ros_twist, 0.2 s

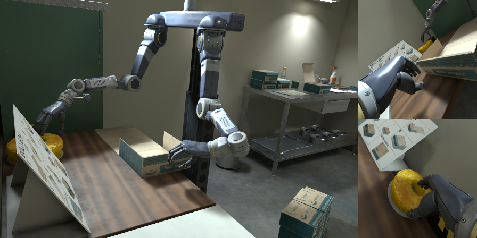R 695 -82 908, 23 10 -97, 88 41 25, 87, tips 15 -3 125, 21 98 126, 4 99 125, -12 99 122, -28 99 105. L 409 416 898, 36 -41 -84, -55 63 -55, 25, tips 15 -27 124, 21 -67 126, 3 -67 125, -13 -68 121, -27 -70 109. Base. Camera 1044 1113 1358, -64 -71 -29, -76 65 8

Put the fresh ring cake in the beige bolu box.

right_twist: {linear: {x: 0.010, y: 0.000, z: -0.090}, angular: {x: -0.01, y: 0.05, z: 0.01}}
right_gripper: {position: 0.084}
right_thumb: {thumb_x: 0.000, thumb_y: 0.002, thumb_z: -0.004}
right_index: {index_x: 0.000, index_y: 0.000, index_z: 0.000}
right_middle: {middle_x: 0.000, middle_y: 0.000, middle_z: 0.000}
right_ring: {ring_x: 0.000, ring_y: -0.010, ring_z: 0.000}
right_little: {little_x: 0.000, little_y: 0.000, little_z: 0.000}
left_twist: {linear: {x: 0.000, y: 0.000, z: 0.000}, angular: {x: 0.00, y: 0.00, z: 0.00}}
left_gripper: {position: 0.025}
left_thumb: {thumb_x: 0.000, thumb_y: 0.000, thumb_z: 0.000}
left_index: {index_x: 0.000, index_y: 0.000, index_z: 0.000}
left_middle: {middle_x: 0.000, middle_y: 0.000, middle_z: 0.000}
left_ring: {ring_x: 0.000, ring_y: 0.000, ring_z: 0.000}
left_little: {little_x: 0.000, little_y: 0.000, little_z: 0.000}
cmd_vel: {linear: {x: 0.000, y: 0.000}, angular: {z: 0.00}}
